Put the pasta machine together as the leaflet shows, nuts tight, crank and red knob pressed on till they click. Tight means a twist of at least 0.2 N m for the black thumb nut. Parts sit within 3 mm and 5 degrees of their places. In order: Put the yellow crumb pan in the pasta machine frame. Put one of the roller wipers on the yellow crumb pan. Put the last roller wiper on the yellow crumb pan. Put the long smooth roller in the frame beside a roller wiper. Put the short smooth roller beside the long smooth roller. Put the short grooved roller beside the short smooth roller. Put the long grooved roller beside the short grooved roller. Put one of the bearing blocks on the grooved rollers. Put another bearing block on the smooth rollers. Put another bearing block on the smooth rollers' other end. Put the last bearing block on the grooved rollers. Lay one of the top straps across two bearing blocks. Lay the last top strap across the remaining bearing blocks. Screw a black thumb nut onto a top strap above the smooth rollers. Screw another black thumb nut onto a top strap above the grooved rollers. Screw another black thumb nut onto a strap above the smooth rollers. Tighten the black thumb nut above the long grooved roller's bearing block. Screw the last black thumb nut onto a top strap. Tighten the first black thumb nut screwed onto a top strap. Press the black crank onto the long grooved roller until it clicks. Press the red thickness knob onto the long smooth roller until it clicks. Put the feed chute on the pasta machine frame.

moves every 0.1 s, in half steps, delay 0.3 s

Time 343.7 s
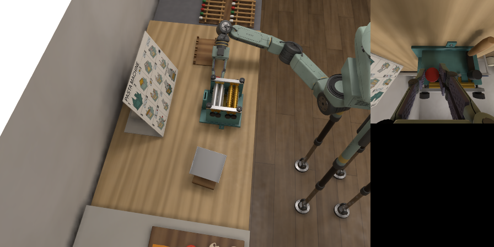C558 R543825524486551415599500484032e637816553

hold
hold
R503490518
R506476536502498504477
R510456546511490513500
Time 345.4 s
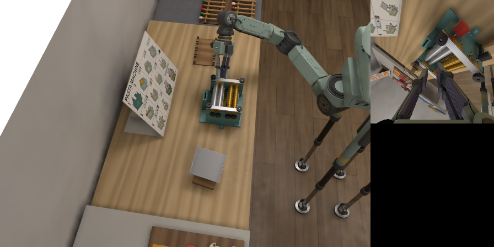C558 R544796499491578439575546548020e625792548

R496500395528450524500e441474451
R496500397527448521500e447456445
R496500395525446517500e454440437
R496500395526446515500
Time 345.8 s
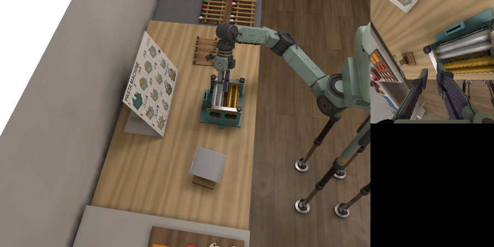C558 R543794476494588454542544579020e613786539

R496500395525444513500
R494502394523444512500
R494504394523444509500
R496504397524444507500
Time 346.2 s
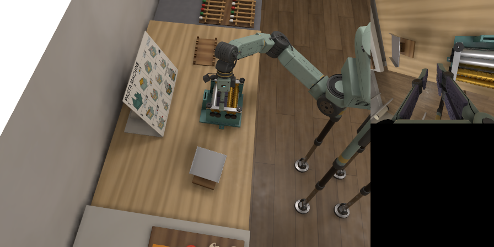C558 R542794453498596471500529596020e601775523

R497504393523440504500
R496508395522442502500
R494510394522442499500
R495512396521444496500
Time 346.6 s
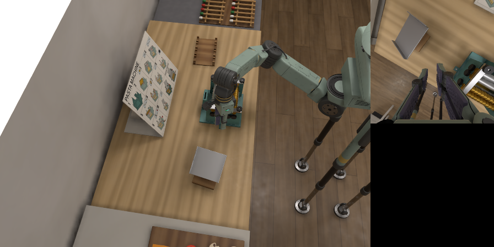C558 R541795430502599488458511590020e590769499

R496516395520442493500
R496522397520442491500e510486347
R496528409520448491500e528478356
R499534443513464494500e520492412
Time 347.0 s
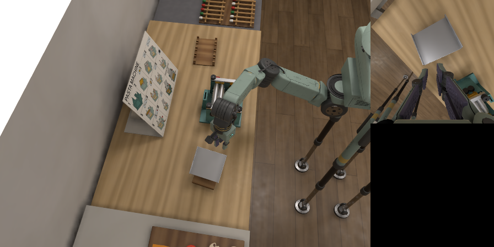C558 R540797408506600506424500565020e585768468

R501542479505480496500
R497532501
R499514502
hold
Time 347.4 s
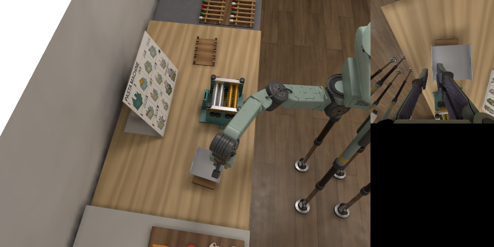C558 R540803391508598521407500536020e589767448

hold
hold
R501518505499500502500
R505536510496500502500
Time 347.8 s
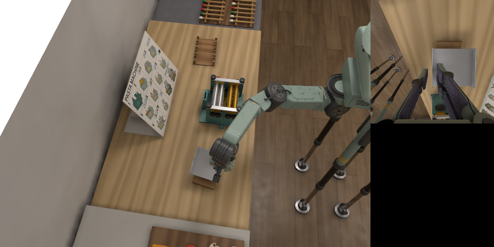C558 R540806392508598520406500535020e588768449

R504544512
R504540509
R504532505
R501520505
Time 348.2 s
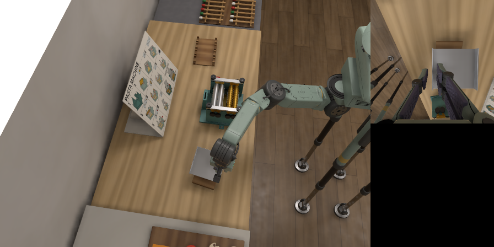C558 R540811393507598519406500535020e586769455

R501510503
hold
hold
R500500500500500500480
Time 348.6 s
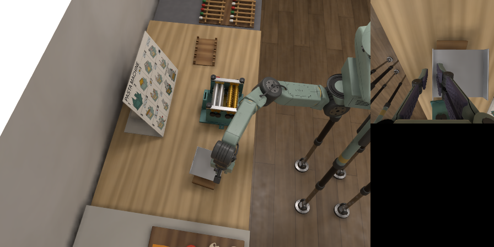C558 R541817394507598519406500535020e585770458

hold
hold
hold
hold
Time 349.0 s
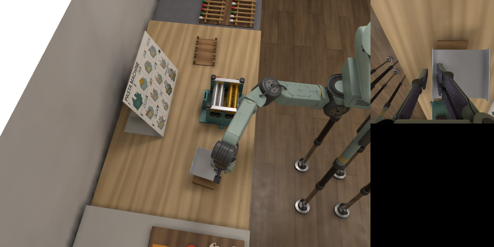C558 R541817394507598519406500535017e585771458

hold
hold
hold
hold
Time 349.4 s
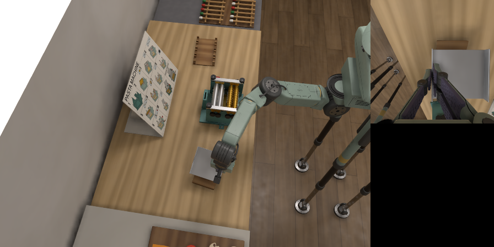C558 R541817394507598519406500535003e585771458

hold
R501478503
R500456504
R501440510499496502500
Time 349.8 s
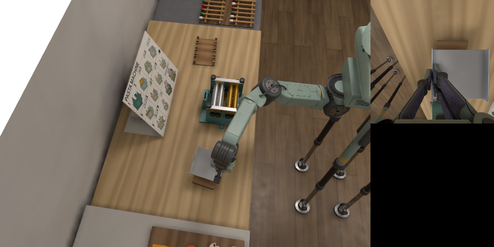C558 R541817394507598519406500535003e585771458

R501440522499490502500
R495450551497480501500
R490462578496470500500
R488468593495464501500
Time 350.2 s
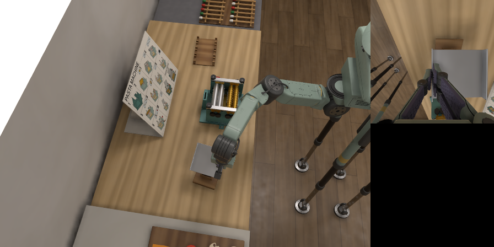C558 R541806397506598518405500531003e587766459

R489472596496462502500
R489474596497462501500
R488474593497462501500
R488474593499462502500
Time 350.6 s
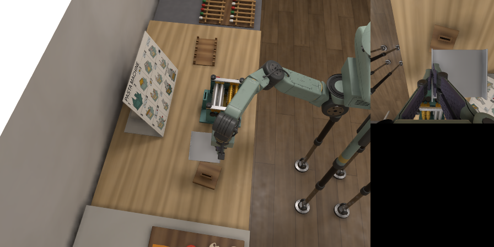C558 R538799415500599515400499507003e589761477

R488474593498464503500
R487474595498464503500
R488474593499462502500
R489474592501462503500
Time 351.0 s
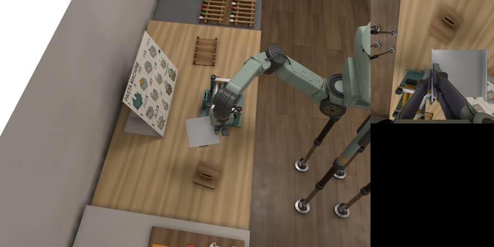C558 R536794436495599512402498478003e594760495

R490472594500462504500
R489474592501464505500
R487474595502462504500
R488474593502462504500
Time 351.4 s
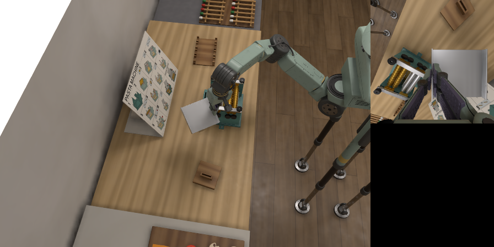C558 R534788456490599509412496452003e600760509

R488474593501464505500
R490474594503464507500
R489474592503462507500
R489476592503462507500
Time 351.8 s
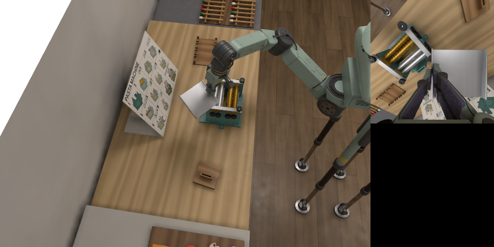C558 R531783476485599506430494429003e607761520

R489484592506462506500
R489500580506464506500
R491520569505464508500
R492546556505464508500
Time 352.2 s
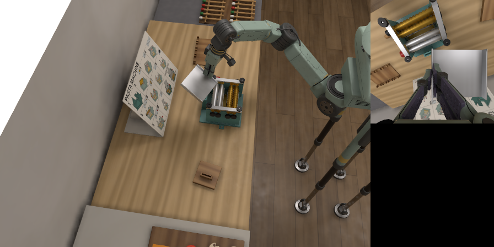C558 R529778496479598504452493412003e613763528

R494566541505466508500
R497572524504474505500
R499558509501486503500
R502534501
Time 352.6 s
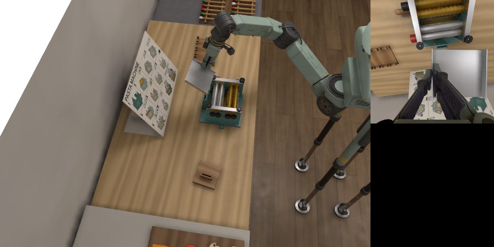C558 R527788509473596501478495403003e618771537

R501510498500498500500
hold
hold
hold
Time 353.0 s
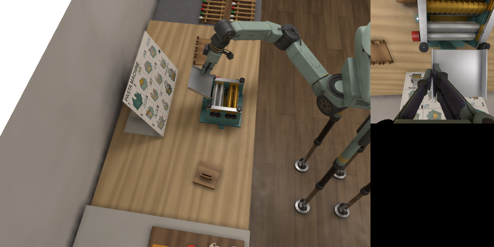C558 R527796510472596500485496401003e620776540

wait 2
R501504503496498500500
R501510505491498499500
R500512507489498498500
R501512505490500501500
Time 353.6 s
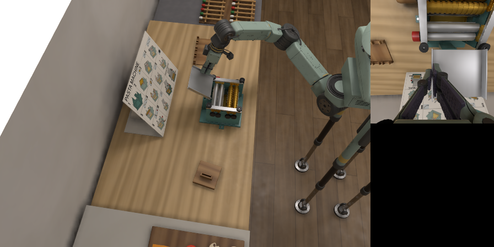C558 R527796510473596500485495401003e620777541

R501510503
R501506503497500501500
R501502503
hold
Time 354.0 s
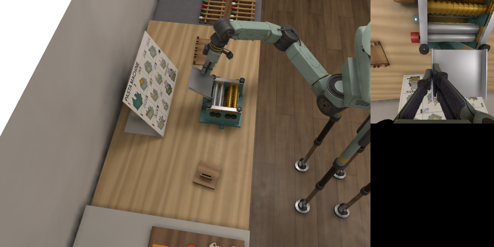C558 R527799511472596494485489402003e621780543

R500498500503500499500
R500498496507500500500
R500498493510500499500
R498500492508500498500
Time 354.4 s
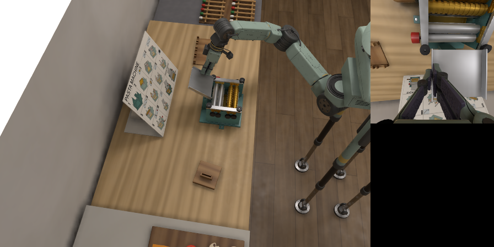C558 R527799512473596494486490402003e621780543

hold
hold
R502498501499500502500
hold
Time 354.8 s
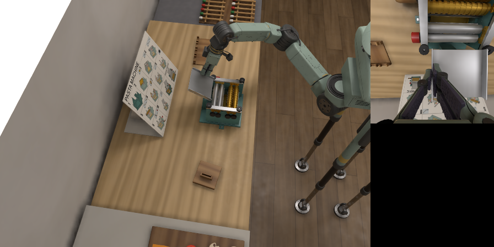C558 R527799510474597499486496401003e619778541

hold
R500514500
R500528500
R498530499
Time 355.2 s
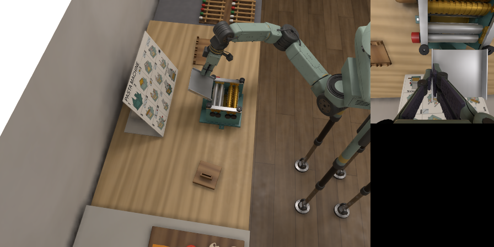C558 R527799510474596499486495401003e620778541

R500522500
R501510498
hold
hold
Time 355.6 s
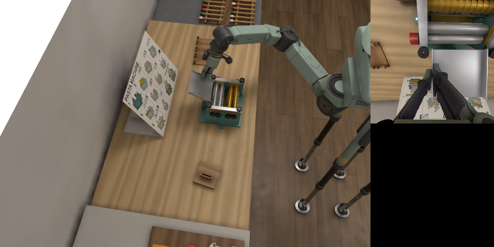C558 R527805510474596499486495401003e620781543

R500500500500500500510
R500500500500500500507
hold
hold
hold
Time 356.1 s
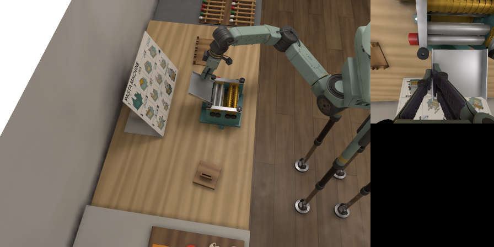C558 R527806510474596500486496401006e620782543

hold
R504478500
R514456499500500500540
R533440496501500498540
R550438490499500497540
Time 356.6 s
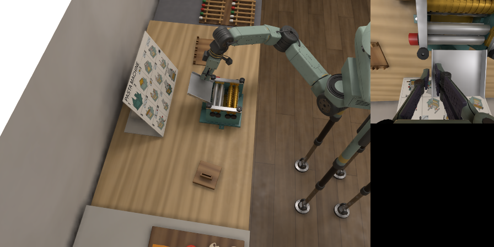C558 R527805510474596499486495401013e620781543

R574450481500500493540
R593468474501500491540
R602476470501500491540e557472518
R603478468499500490540e564460513
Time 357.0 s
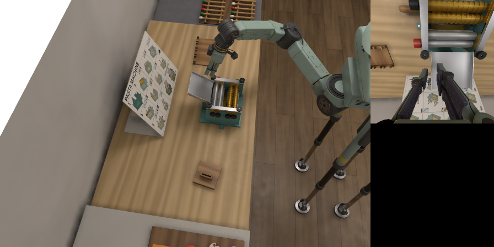C558 R536793509475597499486495401028e625774543

R602478470500500488540e558466509
R599478471500500488540e549478508
R583482475499500490540e535488507
R562486481498500492540e527490505
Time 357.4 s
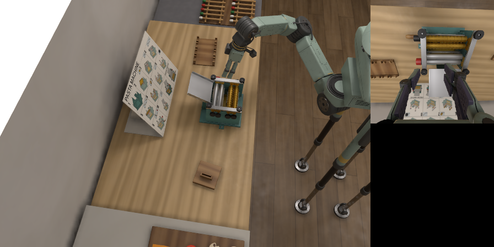C558 R557787502481598500485497401064e638768546

R536494491499500495534
hold
R501500498
hold
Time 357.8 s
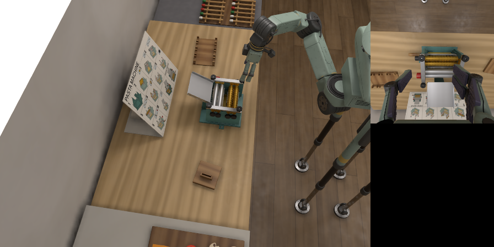C558 R573784498486599500485498401099e645765548

hold
hold
hold
hold
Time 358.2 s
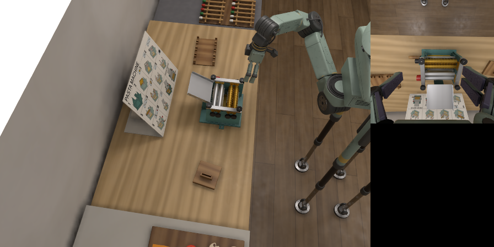C558 R574784497487599500485498401120e644765548

hold
hold
hold
hold
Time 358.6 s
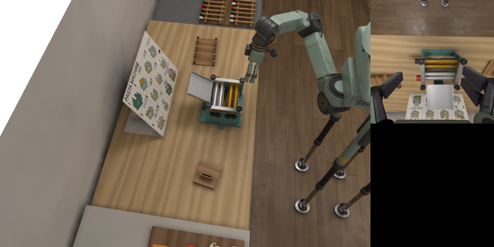C558 R574784497487599500485498401120e644765548

hold
hold
hold
hold
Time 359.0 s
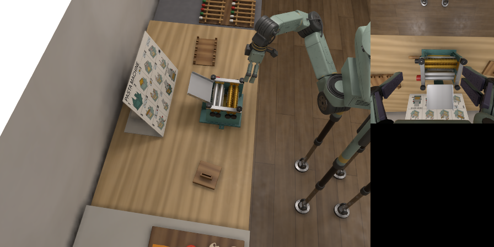C558 R574784497487599500485498401120e644765548

done
